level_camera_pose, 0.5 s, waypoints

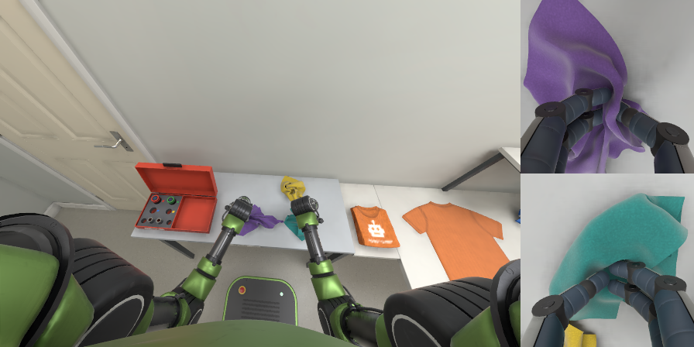R 221 848 340, 0 100 0, -77 0 -64, 0, tips 0 -6 145, 12 10 146, -12 7 146. L -77 854 351, 0 100 0, 1 0 100, 0, tips 0 8 143, 12 -4 145, -12 -2 144. Base. Camera 881, 0 81 59, 100 0 0
R555712335500600500423500436000t500500500i500500500m500500500 L481713338500600500501500600000t500500500i500500500m500500500 B500500500

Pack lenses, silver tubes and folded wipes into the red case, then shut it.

R556712335500600500424500435000i500499500 L481714338499600500501500600000t500505500i500491500m500489501
